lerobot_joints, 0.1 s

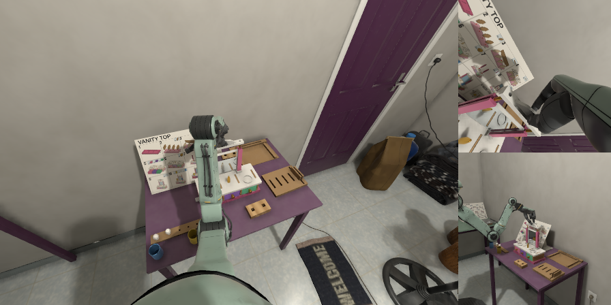R joints 17 35 118 -16 -102 -29, 653 -245 318, 5 -50 -86, 98 -12 13, 0, tips 19 45 148, 22 67 150, 8 54 75, -14 51 67. Torso joints 580. Base. Head -23 43. Camera 106 -32 805, 67 -29 -69, -40 -92 0
{"j1.pos": 16.8, "j2.pos": 35.2, "j3.pos": 117.6, "j4.pos": -16.0, "j5.pos": -101.8, "j6.pos": -29.1, "grip.pos": 0, "thumb_x.pos": 19.5, "thumb_y.pos": 45.0, "thumb_z.pos": 148.0, "index_x.pos": 21.8, "index_y.pos": 67.2, "index_z.pos": 149.9, "middle_x.pos": 8.2, "middle_y.pos": 54.0, "middle_z.pos": 75.3, "ring_x.pos": -13.6, "ring_y.pos": 51.4, "ring_z.pos": 67.3, "t1.pos": 580.0, "forward.pos": 0.0, "left.pos": 0.0, "turn_left.pos": 0.0, "pan.pos": -23.4, "tilt.pos": 43.5}

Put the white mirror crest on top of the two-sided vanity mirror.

{"j1.pos": 16.8, "j2.pos": 35.2, "j3.pos": 117.4, "j4.pos": -16.0, "j5.pos": -101.9, "j6.pos": -29.0, "grip.pos": 0, "thumb_x.pos": 20.5, "thumb_y.pos": 53.7, "thumb_z.pos": 146.1, "index_x.pos": 23.0, "index_y.pos": 59.6, "index_z.pos": 147.4, "middle_x.pos": 8.2, "middle_y.pos": 54.0, "middle_z.pos": 75.1, "ring_x.pos": -13.6, "ring_y.pos": 50.6, "ring_z.pos": 67.8, "t1.pos": 580.1, "forward.pos": 0.1, "left.pos": 0.0, "turn_left.pos": 0.0, "pan.pos": -23.4, "tilt.pos": 43.6}
